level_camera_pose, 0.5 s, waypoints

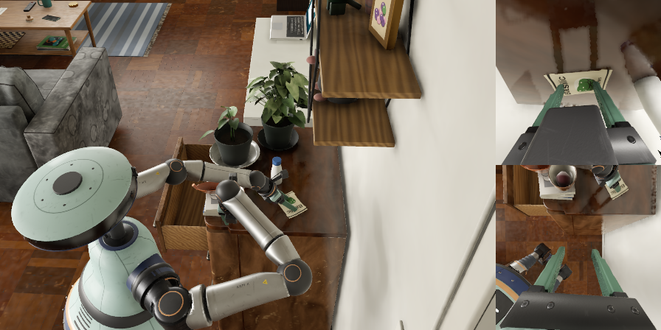R -64 1112 981, 6 93 35, 99 0 -16, 53. L 124 1321 1259, 56 79 26, -43 1 90, 58. Camera 2139, -2 67 75, 100 3 0
R484778495506593535599500484053 L531830565556579526457501590058

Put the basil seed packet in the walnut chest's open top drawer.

L531831565555579526457501590038
